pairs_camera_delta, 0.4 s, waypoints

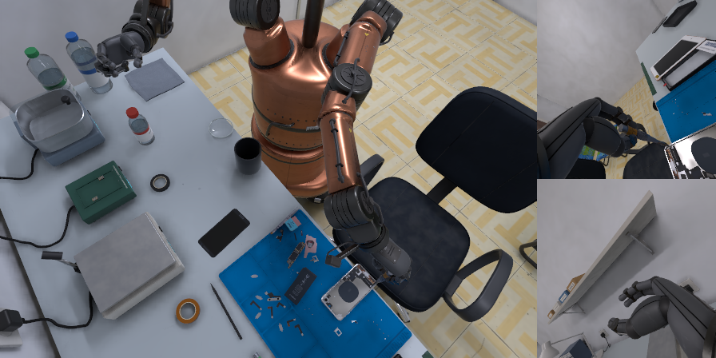R -264 -208 563, 50 70 -52, -87 35 -35, 29, tips 13 18 105, 20 60 105, 5 60 105, -9 34 55. L 256 208 663, 16 56 81, -82 -39 42, 5, tips 7 -30 102, 18 -47 105, 5 -49 106, -8 -26 62. Camera 793, 3 -47 -88

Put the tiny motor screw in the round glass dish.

R: position x=+0 y=+0 z=+0 grip=+1 thumb thumb_x=+0 thumb_y=+0 thumb_z=+0 index index_x=+0 index_y=+0 index_z=+0 middle middle_x=+0 middle_y=+0 middle_z=+0 ring ring_x=+0 ring_y=+0 ring_z=+0 | L: position x=-1 y=+4 z=-7 rotation rx=+2.6 ry=+8.0 rz=+14.0 grip=-5 thumb thumb_x=+2 thumb_y=-6 thumb_z=-1 index index_x=-1 index_y=+4 index_z=-2 middle middle_x=+0 middle_y=+3 middle_z=-1 ring ring_x=+0 ring_y=+0 ring_z=+0
